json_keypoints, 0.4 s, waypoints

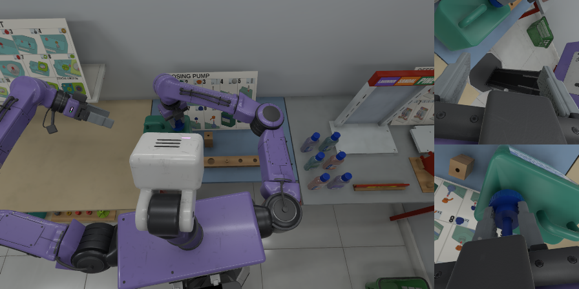R 501 13 275, 0 0 -100, -41 91 0, 31. L 468 230 411, -14 -73 -67, -75 -36 55, 94. Base. Camera -22 -57 1096, 43 -8 -90, -18 -98 0
{"right": {"points": [501.2, 12.9, 395.3, 512.0, -10.6, 275.4, 491.0, 36.3, 275.3]}, "left": {"points": [484.4, 317.5, 491.6, 424.9, 209.4, 442.5, 510.6, 250.8, 379.8]}, "base": [0.0, 0.0, 0.000]}

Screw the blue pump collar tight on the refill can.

{"right": {"points": [504.0, 11.9, 395.0, 498.1, 3.2, 275.0, 509.8, 20.0, 275.0]}, "left": {"points": [486.0, 317.6, 490.7, 426.4, 209.5, 441.7, 512.0, 250.9, 378.8]}, "base": [0.2, 0.0, 0.000]}
